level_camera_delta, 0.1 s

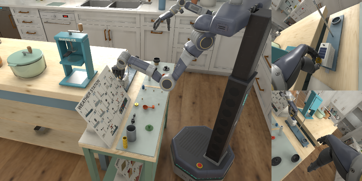R 196 587 1578, -17 99 -3, -97 -17 -19, 96, tips 15 -12 123, 21 106 124, 4 106 125, -13 107 122, -28 104 102. L -124 788 1192, 0 100 -1, 47 -1 -88, 15, tips 11 -33 123, 23 -65 125, 6 -61 124, -10 -41 57, -22 -41 51. Base. Camera 1705, -1 61 80, 100 2 0

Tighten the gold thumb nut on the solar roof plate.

R500500500500500500500 L504503502501536499485t504484495i499511497m500506498r499499500l500500500 B500500500
